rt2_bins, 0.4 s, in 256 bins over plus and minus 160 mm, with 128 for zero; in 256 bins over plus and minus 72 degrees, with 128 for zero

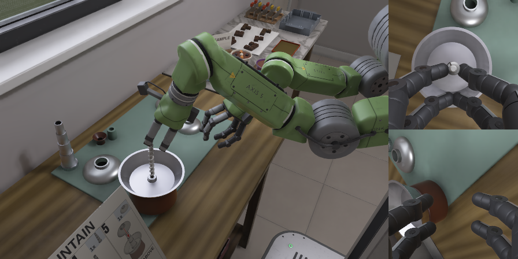R 432 201 140, 42 46 -78, -52 -58 -63, 42, tips 18 -29 146, 18 29 146, -18 29 147, -18 -29 146. L 482 382 229, 35 10 -93, 31 -95 2, 8, tips 18 11 146, 18 -13 146, -18 -5 145, -18 5 145. Base. Camera 106 842 765, 40 -65 -64, -83 -55 5

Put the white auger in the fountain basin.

0 128 128 128 128 128 128 171 128 128 128 128 128 128 128 128 128 128 128 128 128 128 125 128 128 128 255 128 128 128 128 128 128 128 128 128 128 128 128 128 128 128
